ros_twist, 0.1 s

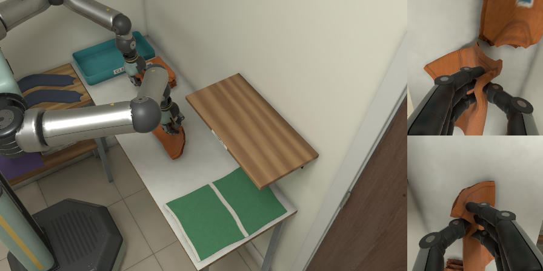R 589 -150 916, 17 0 -98, -98 1 -17, 1, tips 0 -14 145, 23 -4 144, 0 5 149, -23 -4 145. L 595 138 926, 17 0 -98, 98 1 17, 2, tips 0 17 145, 23 5 144, 0 -3 148, -23 3 145. Base. Camera 151 -1064 2130, 33 53 -78, 85 -53 1

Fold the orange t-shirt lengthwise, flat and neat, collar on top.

right_twist: {linear: {x: 0.032, y: 0.001, z: 0.002}, angular: {x: 0.00, y: 0.00, z: 0.00}}
right_gripper: {position: 0.000}
right_thumb: {thumb_x: 0.000, thumb_y: 0.000, thumb_z: 0.000}
right_index: {index_x: 0.000, index_y: 0.000, index_z: 0.000}
right_middle: {middle_x: 0.000, middle_y: 0.000, middle_z: 0.000}
right_ring: {ring_x: 0.000, ring_y: 0.000, ring_z: 0.000}
left_twist: {linear: {x: 0.042, y: 0.003, z: 0.000}, angular: {x: 0.00, y: 0.00, z: 0.00}}
left_gripper: {position: 0.000}
left_thumb: {thumb_x: 0.000, thumb_y: 0.000, thumb_z: 0.000}
left_index: {index_x: 0.000, index_y: 0.000, index_z: 0.000}
left_middle: {middle_x: 0.000, middle_y: 0.000, middle_z: 0.000}
left_ring: {ring_x: 0.000, ring_y: 0.000, ring_z: 0.000}
cmd_vel: {linear: {x: 0.000, y: 0.000}, angular: {z: 0.00}}
